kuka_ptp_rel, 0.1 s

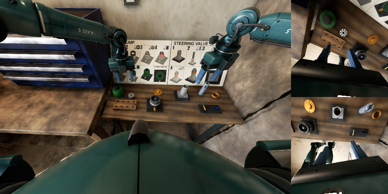R joints 118 61 -112 108 -76 88 -148, 430 -292 242, 0 2 -100, 21 -98 -2, 70. L joints 115 16 -127 82 -60 67 -119, 514 86 181, -1 0 -100, 16 -99 0, 54. Torso joints 428. Base. Head -3 51. Camera 105 -4 530, 63 -3 -77, -5 -100 0

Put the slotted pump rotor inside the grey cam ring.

R: PTP_REL {A1 -0.05, A2 -0.04, A3 -0.01, A4 -0.04, A5 -0.02, A6 -0.04, A7 -0.01}
L: PTP_REL {A1 -4.21, A2 -0.66, A3 0.73, A4 -2.36, A5 -3.00, A6 -1.06, A7 0.86}
